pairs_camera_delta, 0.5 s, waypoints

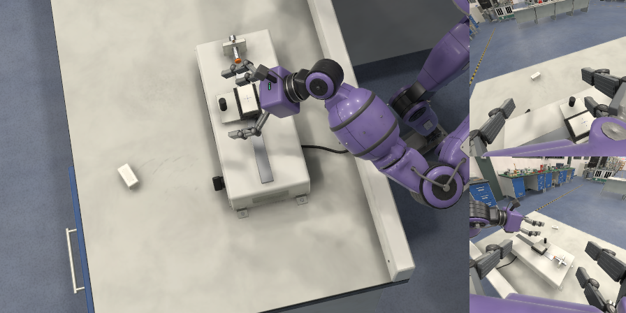R 115 -417 1735, -56 80 24, -65 -60 47, 128. L -9 -112 1783, -80 20 57, 0 -94 34, 128. Camera 1831, -8 -39 -92

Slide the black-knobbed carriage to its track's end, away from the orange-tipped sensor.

R: position x=+0 y=+0 z=+0 rotation rx=-0.1 ry=+0.0 rz=-0.1 | L: position x=-49 y=-7 z=+56 rotation rx=-3.8 ry=-1.9 rz=-12.2
